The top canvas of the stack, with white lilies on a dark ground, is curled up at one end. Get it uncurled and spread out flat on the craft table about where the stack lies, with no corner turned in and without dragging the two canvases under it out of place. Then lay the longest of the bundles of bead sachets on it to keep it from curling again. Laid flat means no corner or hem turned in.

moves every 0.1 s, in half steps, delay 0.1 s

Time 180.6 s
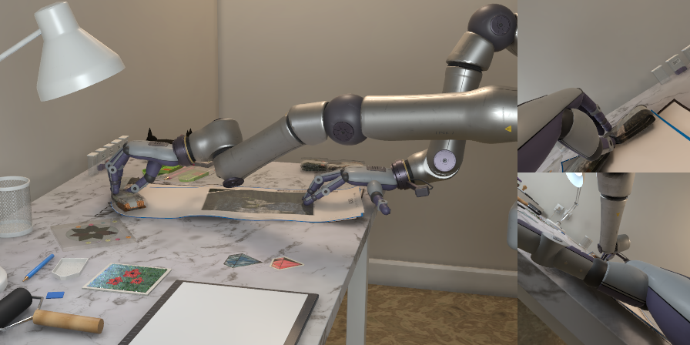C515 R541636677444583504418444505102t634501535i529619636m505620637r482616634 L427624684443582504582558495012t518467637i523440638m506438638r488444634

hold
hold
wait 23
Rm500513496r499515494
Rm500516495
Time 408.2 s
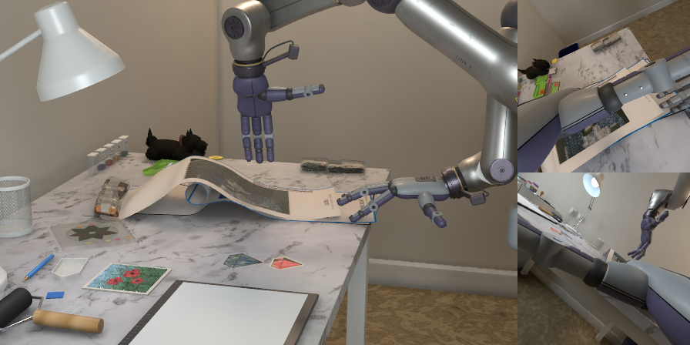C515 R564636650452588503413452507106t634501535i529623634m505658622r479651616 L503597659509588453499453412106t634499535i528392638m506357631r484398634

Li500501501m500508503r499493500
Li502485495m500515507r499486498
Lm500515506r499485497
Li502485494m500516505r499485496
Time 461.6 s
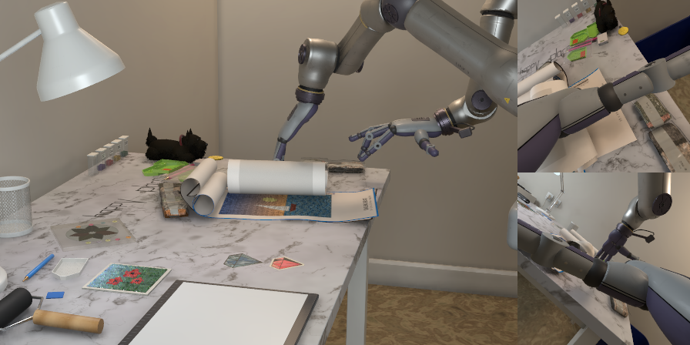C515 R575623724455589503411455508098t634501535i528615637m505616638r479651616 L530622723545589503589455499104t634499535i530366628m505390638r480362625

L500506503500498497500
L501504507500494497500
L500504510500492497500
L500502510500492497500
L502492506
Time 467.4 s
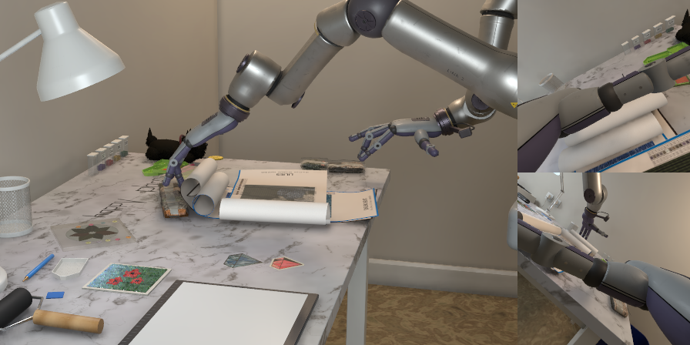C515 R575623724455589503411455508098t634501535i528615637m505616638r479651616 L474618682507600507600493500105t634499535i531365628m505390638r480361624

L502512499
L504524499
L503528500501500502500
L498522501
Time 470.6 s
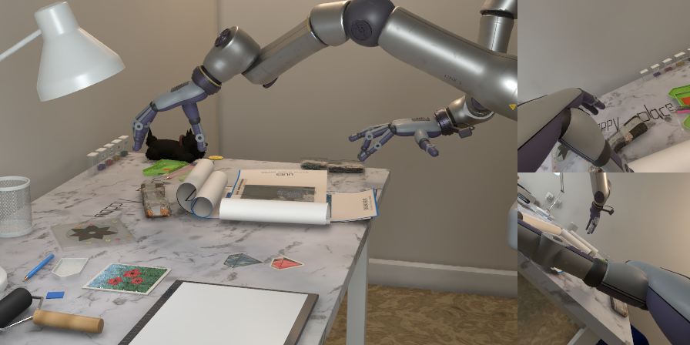C515 R575623724455589503411455508098t634501535i528615637m505616638r479651616 L453601682489599508599511500106t519513635i528385637m506384638r482384633

Lt497498501i500501501
Lt499500500
hold
hold
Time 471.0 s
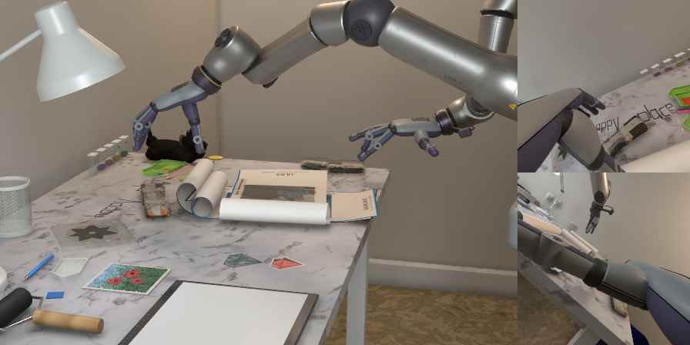C515 R575623724455589503411455508098t634501535i528615637m505616638r479651616 L453601682489599508599511500106t517512636i528385637m505384638r482384633

L490504498500496500500t500493501i500503501m500503500r500504500
L481510495497494500500t500487501i499509500m500509500r501509500
L478514495497494500500t500484501i499511500m500512500r501513500
L478512495497494500500t500487500i499511500m500512500r501513500
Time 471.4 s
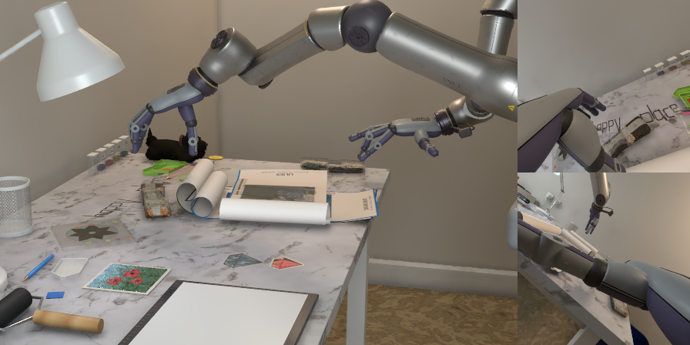C515 R575623724455589503411455508098t634501535i528615637m505616638r479651616 L450602681489599507599510503091t517500637i528394638m505392638r483392634

L478512495496494501500t500494500i499511500m500512500r501513500
L476512496496494501500t500497500i500501500m500501500r501506500
L475510495497492500500t500488500i500506500m500503500r500505500
L479514496497494500500t500497500i500501500m500502500
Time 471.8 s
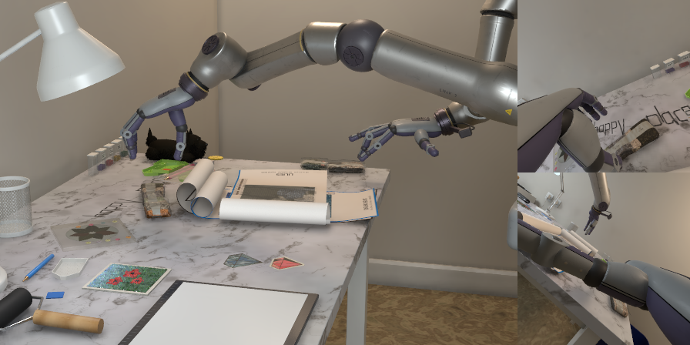C515 R575622724455589503411455508098t634501535i528615637m505616638r479651616 L445605679490599504599510508075t517492637i527401638m506399638r484403634

L489522499498496501500i500504500m500505500r500503500
L497528500i500503500m500505500
L500534500t500493500i500504500m500501500
L501532502t500501500i500501500m500502500
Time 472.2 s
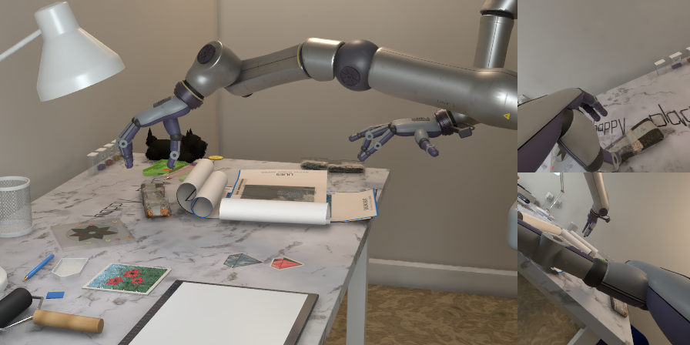C515 R575623724455589503411455508098t634501535i528615637m506616638r479651616 L444611679489599503599511510068t517489637i526406638m506405638r484406634

L501520502i500501500
L500506500
hold
hold
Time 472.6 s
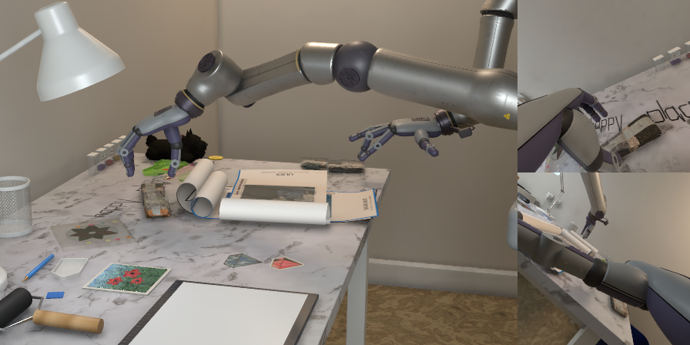C515 R575623724455589503411455508098t634501535i528615637m506616638r479651616 L444613679489599503599511510068t517491637i526406638m506406638r484406634

L503524500
L503548500
L503554500
L504546499
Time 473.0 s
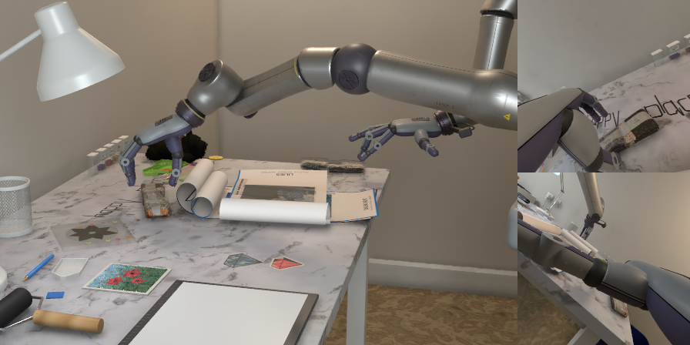C515 R575623724455589503411455508098t634501535i528615637m505616638r479651616 L445621679489599503599511510068t517491637i526406638m506406638r484406634

L503534500
L500526500
L500516500
hold
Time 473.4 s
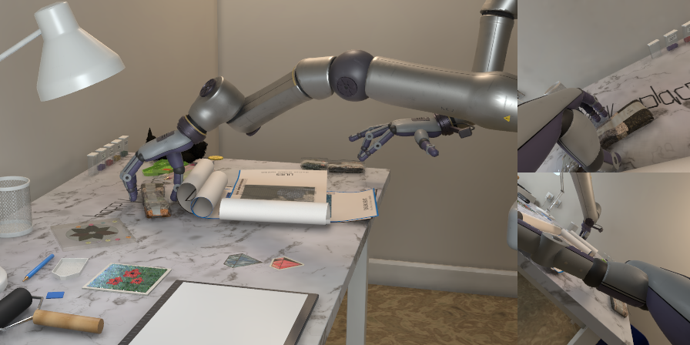C515 R575623724455589503411455508098t634501535i528615637m506616638r479651616 L445627679489599503599511510068t517491637i526406638m505406638r484406634

L500502500
hold
Lt500497500i500502500m500503500r500503500
Lt500491500i499508500m500508500r501508500
Lt500488500i499511500m500512500r501512500
Lt500488500i499511500m500512500r501512500
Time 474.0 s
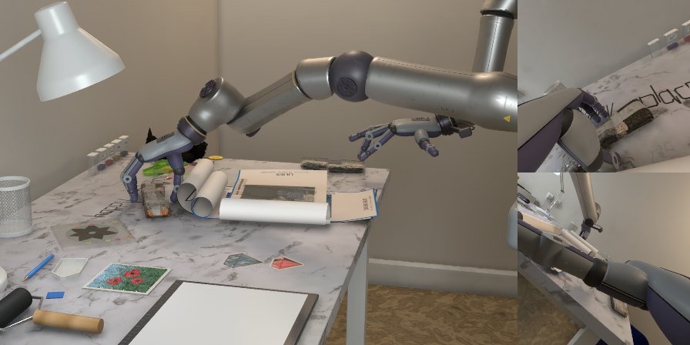C515 R575622724455589503411455508098t634501535i528615637m506616638r479651616 L445627679489599503599511510060t517487637i526411638m506411638r485411634

Lt500490500i499512500m500512500r501512500
Lt500491500i499511500m500510500r501506500
Lt500492500i499506500m500505500r500505500
Lt500497500i500504500m500504500r500503500
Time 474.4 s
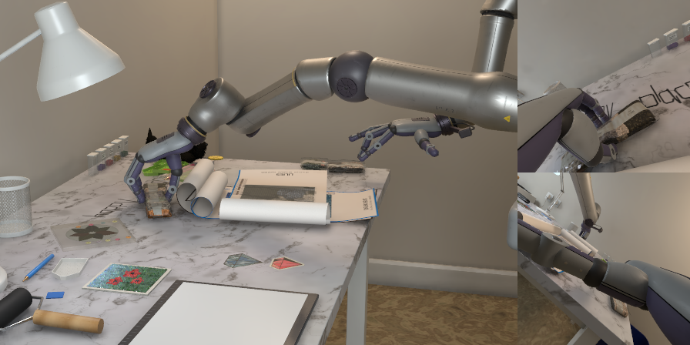C515 R575623724455589503411455508098t634501535i528615637m506616638r479651616 L445627679489599503599511510034t517475637i525424638m506424638r486423634

Lt500496500
Lt500497499i500504499r501506500
Lt500492498i499507498m500503499r501507500
Lt500490498i499508498m500504499r501507500
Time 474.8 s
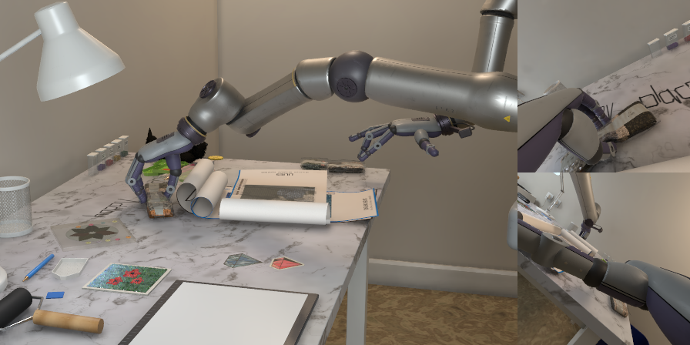C515 R575623724455589503411455508098t634501535i528615637m506616638r479651616 L445627679489599503599511510031t517473637i524426638m505426638r486428634

hold
hold
hold
Lt500496500r500502500
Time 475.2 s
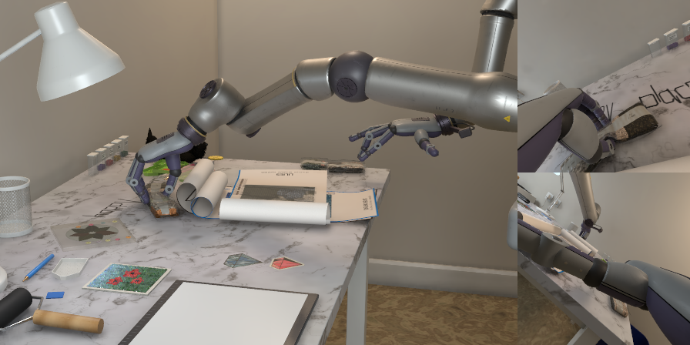C515 R575623724455589503411455508098t634501535i528615637m506616638r479651616 L445627679489599503599511510023t517469636i524431637m505429638r487432634

Lt500498500i500502500
hold
Lr500503499
Lt500497499
Li500502500
Lt500497499
hold
Lt500497500
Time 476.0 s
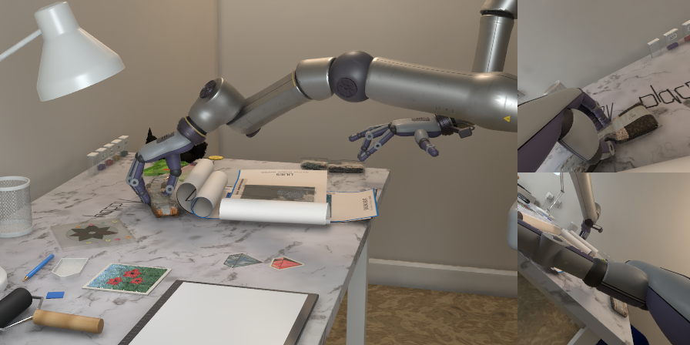C515 R575623724455589503411455508098t634501535i528615637m505616638r479651616 L445627679489599503599511510027t516472637i524430638m506429638r487434634

Lm500501500
hold
hold
Lr500502500
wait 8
Lm500501500r500502499
hold
hold
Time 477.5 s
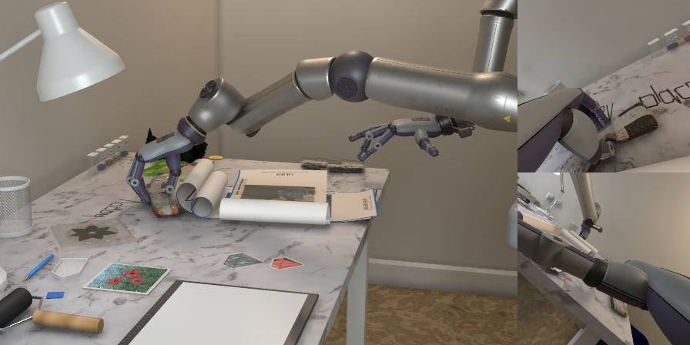C515 R575623724455589503411455508098t634501535i528615637m505616638r479651616 L445627679489599503599511510027t516473637i524430638m506429638r487434634

hold
L499492498m500501500
L496484498
L496476498500502500500
L496472498500504500500r500502500
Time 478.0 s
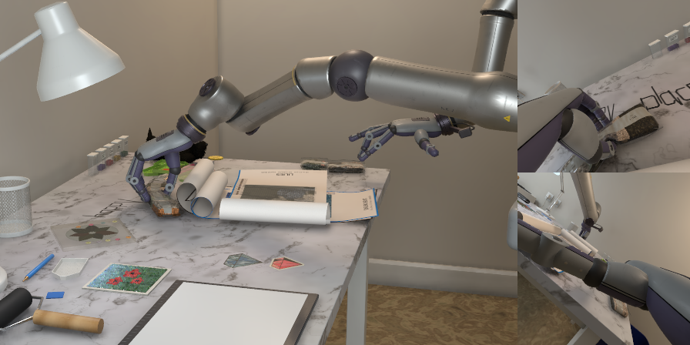C515 R575623724455589503411455508098t634501535i528615637m506616638r479651616 L444625679489599503599511510027t516473638i524430638m506430638r487435634

L495466497500506500500
L497464497m500501500
L499460498500502500500
L500464500t500495499
